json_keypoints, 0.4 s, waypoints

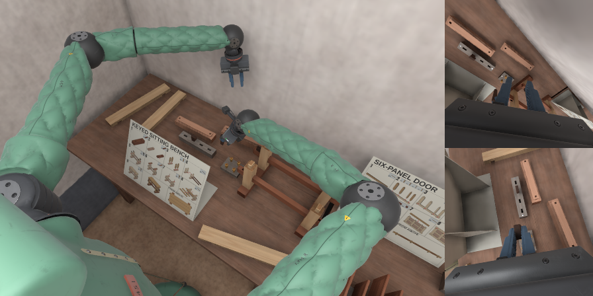R 719 264 235, -8 49 -87, 98 18 1, 12. L 891 359 362, 2 -16 -99, 67 -73 13, 29. Base. Camera 234 -222 1193, 38 40 -83, 71 -71 -1
{"right": {"points": [729.2, 204.9, 339.2, 703.8, 260.9, 235.0, 735.0, 266.6, 235.3]}, "left": {"points": [888.9, 378.2, 480.8, 907.5, 341.2, 365.5, 874.8, 376.8, 359.1]}, "base": [0.0, 0.0, 0.000]}

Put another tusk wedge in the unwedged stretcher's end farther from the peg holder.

{"right": {"points": [739.6, 79.5, 426.4, 719.9, 135.6, 321.7, 739.6, 139.3, 321.8]}, "left": {"points": [888.9, 378.1, 480.8, 907.5, 341.1, 365.5, 874.8, 376.6, 359.1]}}
